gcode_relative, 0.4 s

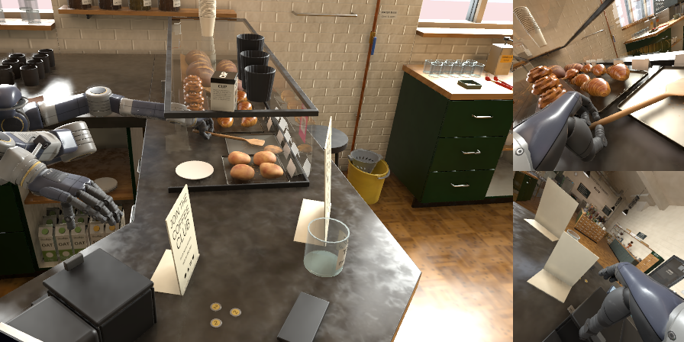R 457 -471 201, 36 -11 -93, 88 -29 38, 96, tips 15 -12 123, 21 106 124, 4 106 125, -13 107 122, -28 104 102. L 767 355 11, 39 16 -91, -35 -89 -31, 1, tips 18 -34 106, 19 -56 108, 7 -44 67, -10 -40 59, -21 -39 54. Camera 645 -1258 750, 17 86 -49, 98 -17 5

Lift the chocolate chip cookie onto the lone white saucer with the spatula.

T2 G91 G1 X0.4 Y1.9 Z4.1 A0.4 B0.4 C-1.2 S0.0
T2 M100 (thumb) 0.3 -5.1 -3.2
T2 M100 (index) 0.7 5.0 -3.5
T2 M100 (middle) 0.0 -0.6 -3.7
T2 M100 (ring) -0.8 -2.1 -1.9
T2 M100 (little) 0.0 -1.0 -0.9
